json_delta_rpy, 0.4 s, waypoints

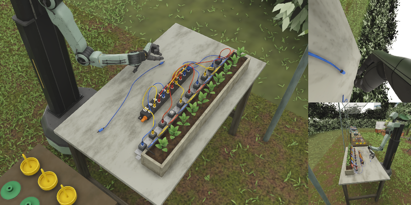R 553 343 875, 55 66 -51, -76 65 2, 6, tips 19 38 148, 21 74 150, 8 52 90, -13 48 80. Base. Camera 1405 -924 2270, -37 52 -77, 81 58 0

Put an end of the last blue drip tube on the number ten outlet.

{"arm": {"position": {"x": 2.0, "y": -0.8, "z": -16.6}, "rotation": {"roll": 0.6, "pitch": 0.1, "yaw": 21.0}, "grip": 0.05, "thumb": {"thumb_x": 0.2, "thumb_y": -0.6, "thumb_z": 0.2}, "index": {"index_x": -0.2, "index_y": 0.9, "index_z": -0.4}, "middle": {"middle_x": 0.3, "middle_y": -0.2, "middle_z": -0.1}, "ring": {"ring_x": 0.0, "ring_y": -0.4, "ring_z": 0.2}}}
